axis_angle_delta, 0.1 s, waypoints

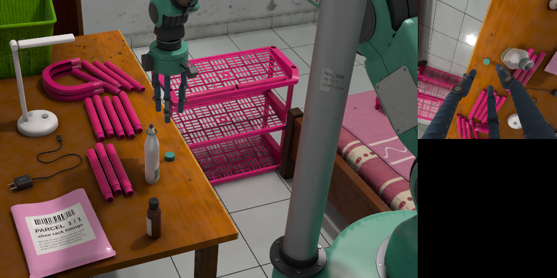R 557 730 168, -1 -1 -100, -94 -35 2, 55. Camera -724 90 1131, 75 30 -59, 40 -91 4

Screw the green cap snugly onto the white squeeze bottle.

position: -0.1 0.0 -6.8; rotation: 0.17 -0.22 0.96 3.7
